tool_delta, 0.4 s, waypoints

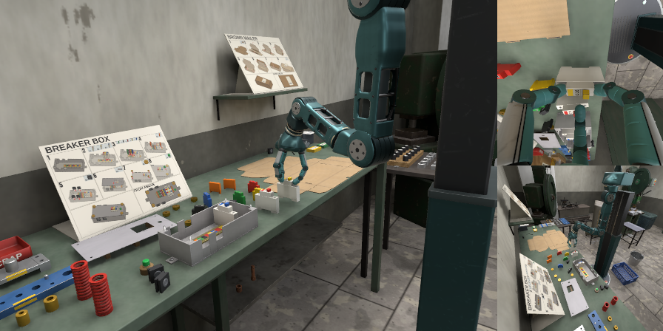R 104 340 1037, -18 97 -19, 28 -13 -95, 39, tips 0 -32 152, 27 16 152, -17 10 148. Base. Camera 433, -1 27 96, 100 6 0

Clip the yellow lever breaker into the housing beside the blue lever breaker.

R486505465500501500485t500510497i489493496m500499499 B500500500
